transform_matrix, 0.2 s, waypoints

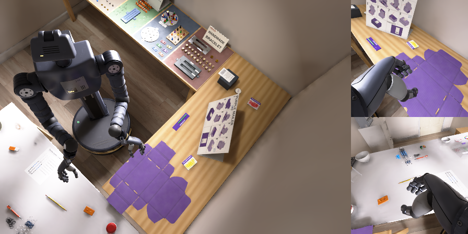R 536 -200 188, 65 14 -75, 1 -98 -17, 43, tips 15 18 124, 21 75 125, 4 76 125, -12 77 122, -28 78 109. L 535 201 188, 65 -13 -75, 0 -98 18, 43, tips 15 -18 124, 21 -76 125, 4 -76 125, -12 -77 122, -28 -78 109. Base. Camera 850 168 1683, -29 22 -93, 37 93 10
right matrix: 0.762 0.006 0.647 0.536 -0.108 -0.985 0.137 -0.200 0.638 -0.174 -0.750 0.188; gripper: 0.043; thumb: 0.015 0.018 0.124; index: 0.021 0.075 0.125; middle: 0.004 0.076 0.125; ring: -0.012 0.077 0.122; little: -0.028 0.078 0.109
left matrix: 0.760 0.003 0.650 0.535 0.117 -0.984 -0.131 0.201 0.639 0.176 -0.749 0.188; gripper: 0.043; thumb: 0.015 -0.018 0.124; index: 0.021 -0.076 0.125; middle: 0.004 -0.076 0.125; ring: -0.012 -0.077 0.122; little: -0.028 -0.078 0.109
base: 0.000 0.000 0.000

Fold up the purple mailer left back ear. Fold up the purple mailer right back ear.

right matrix: 0.766 0.004 0.643 0.541 -0.109 -0.985 0.136 -0.200 0.634 -0.174 -0.754 0.185
left matrix: 0.764 0.004 0.645 0.540 0.117 -0.984 -0.132 0.201 0.635 0.176 -0.753 0.185; ring: -0.012 -0.076 0.122; little: -0.027 -0.078 0.109
base: 0.046 0.000 0.001
